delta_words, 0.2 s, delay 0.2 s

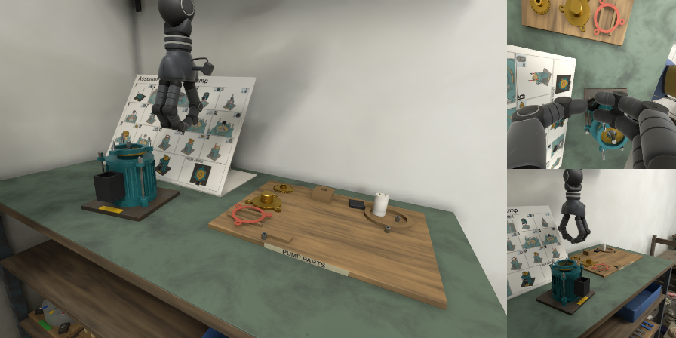R -174 104 635, 0 100 1, -35 1 -94, 8, tips 0 -17 158, 15 14 160, -15 13 160. Base. Camera 303, 1 30 95, 100 -4 0

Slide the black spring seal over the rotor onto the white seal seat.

R left 111 down 1 near 12 ccw 4 close 8t500502499i500497499m500497499 B500500500
